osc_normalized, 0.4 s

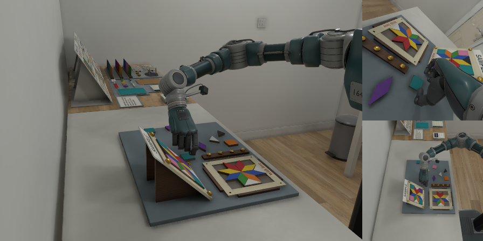R 535 -210 857, 0 0 -100, -2 100 0, 26, tips 17 18 106, 17 76 108, 7 44 74, -10 40 66, -21 40 59. Base. Camera 831 564 1287, -31 -88 -37, -94 33 2

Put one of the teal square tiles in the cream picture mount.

[-0.017, -0.008, -0.099, 0.000, 0.000, 0.000, 0.46, 0.000, 0.000, 0.000, 0.000, 0.000, 0.000, 0.000, 0.000, 0.000, 0.000, 0.000, 0.000, 0.000, 0.000, 0.000, 0.000, 0.000, 0.000]
